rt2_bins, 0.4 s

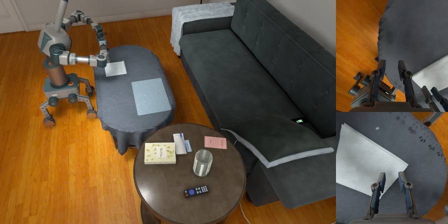R 501 60 71, 0 3 -100, -58 81 2, 33. L 480 264 97, 2 -2 -100, 72 -69 3, 32. Base. Camera 591 -1987 1521, 18 63 -75, 97 -26 1

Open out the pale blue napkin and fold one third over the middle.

0 124 143 106 125 130 159 167 125 128 111 129 132 124 170 128 128 128
